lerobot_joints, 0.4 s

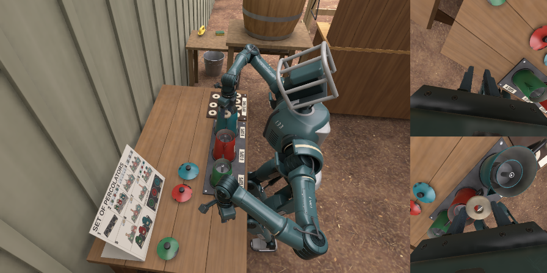R joints 119 45 -100 121 -67 89 -75, 356 -153 241, 0 -1 -100, -51 -86 1, 55. L joints 121 91 -102 116 -82 107 -132, 331 429 223, 1 0 -100, 36 -93 0, 24. Torso joints 369. Base. Camera 347 860 1103, 8 -69 -72, -99 -12 0
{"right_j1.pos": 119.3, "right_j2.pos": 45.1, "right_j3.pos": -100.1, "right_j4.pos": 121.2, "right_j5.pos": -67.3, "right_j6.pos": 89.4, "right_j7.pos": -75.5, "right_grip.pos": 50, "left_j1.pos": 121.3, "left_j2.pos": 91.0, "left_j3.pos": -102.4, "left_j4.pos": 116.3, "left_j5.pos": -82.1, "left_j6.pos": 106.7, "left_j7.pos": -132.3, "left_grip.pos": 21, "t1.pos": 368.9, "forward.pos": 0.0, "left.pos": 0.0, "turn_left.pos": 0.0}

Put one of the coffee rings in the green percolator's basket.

{"right_j1.pos": 115.9, "right_j2.pos": 26.5, "right_j3.pos": -99.6, "right_j4.pos": 115.3, "right_j5.pos": -68.4, "right_j6.pos": 82.7, "right_j7.pos": -64.2, "right_grip.pos": 46, "left_j1.pos": 121.3, "left_j2.pos": 91.0, "left_j3.pos": -102.4, "left_j4.pos": 116.2, "left_j5.pos": -82.0, "left_j6.pos": 106.7, "left_j7.pos": -132.3, "left_grip.pos": 22, "t1.pos": 368.9, "forward.pos": 0.0, "left.pos": -0.1, "turn_left.pos": 0.0}
